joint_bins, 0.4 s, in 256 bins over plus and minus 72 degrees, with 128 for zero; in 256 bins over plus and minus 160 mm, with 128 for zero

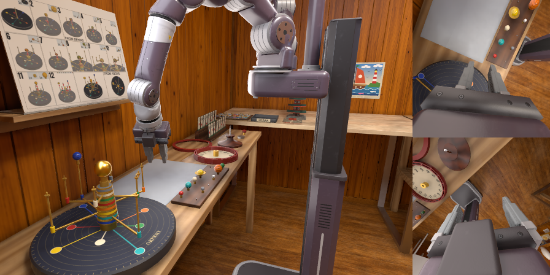R joints 66 11 37 115 0 17 -37, 177 -446 297, 0 0 -100, -47 -88 0, 94. L joints 45 47 38 76 37 37 26, 364 379 172, 11 -40 -91, -97 -24 -1, 34. Torso joints 932. Base. Camera -37 1040 426, 33 -91 -24, -94 -34 0

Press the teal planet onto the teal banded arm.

128 128 128 128 128 128 128 255 113 128 142 131 131 106 109 91 128 128 128 128
